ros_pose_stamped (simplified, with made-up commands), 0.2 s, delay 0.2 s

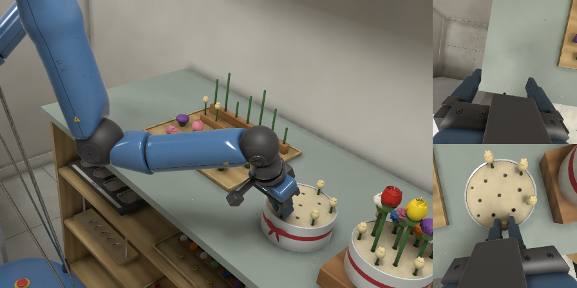R 417 -567 98, 48 -4 -87, -9 -100 0, 17. L 400 238 194, 41 3 -91, -2 -100 -4, 94. Base. Camera -297 -1005 739, 63 58 -52, 71 -70 8
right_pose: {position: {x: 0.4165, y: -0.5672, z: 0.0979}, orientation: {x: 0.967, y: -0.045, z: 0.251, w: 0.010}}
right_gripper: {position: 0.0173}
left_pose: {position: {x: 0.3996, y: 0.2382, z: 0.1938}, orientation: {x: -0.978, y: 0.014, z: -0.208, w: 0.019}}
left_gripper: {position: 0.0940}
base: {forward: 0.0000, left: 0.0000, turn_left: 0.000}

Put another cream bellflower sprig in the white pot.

right_pose: {position: {x: 0.4166, y: -0.5672, z: 0.0966}, orientation: {x: 0.967, y: -0.045, z: 0.251, w: 0.011}}
right_gripper: {position: 0.0323}
left_pose: {position: {x: 0.3997, y: 0.2380, z: 0.1937}, orientation: {x: -0.978, y: 0.014, z: -0.208, w: 0.019}}
base: {forward: -0.0001, left: -0.0001, turn_left: 0.000}
